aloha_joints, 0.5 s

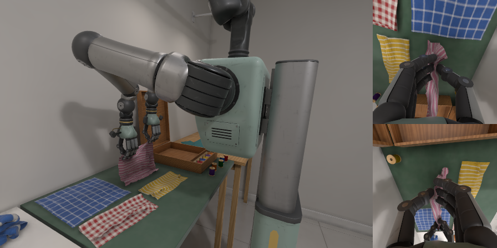R joints 119 28 -124 104 -65 20 -19, 532 -159 177, 0 1 -100, -100 -2 0, 0, tips 0 -10 144, 23 6 146, 0 8 146, -23 7 146. L joints 109 10 -116 93 -66 17 -6, 525 24 139, -1 0 -100, 100 2 -1, 0, tips 0 11 144, 23 -5 146, 0 -7 147, -23 -5 146. Torso joints 734. Base. Camera -90 622 437, 45 -88 -16, -88 -47 5
[1.896, 0.177, -2.025, 1.625, -1.156, 0.304, -0.111, 0.00, 0.000, 0.011, 0.144, 0.023, -0.005, 0.146, 0.000, -0.007, 0.147, -0.023, -0.005, 0.146, 2.069, 0.484, -2.164, 1.806, -1.128, 0.346, -0.324, 0.00, 0.000, -0.010, 0.144, 0.023, 0.006, 0.146, 0.000, 0.008, 0.146, -0.023, 0.007, 0.146, 0.734, 0.000, 0.000, 0.000]

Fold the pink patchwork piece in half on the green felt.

[1.827, 0.106, -2.102, 1.430, -1.099, 0.323, -0.216, 0.00, 0.000, 0.011, 0.144, 0.023, -0.004, 0.146, 0.000, -0.004, 0.145, -0.023, -0.005, 0.146, 1.974, 0.415, -2.203, 1.621, -1.082, 0.341, -0.419, 0.00, 0.000, -0.008, 0.144, 0.023, 0.006, 0.146, 0.000, 0.005, 0.144, -0.023, 0.007, 0.146, 0.734, 0.000, 0.000, 0.000]
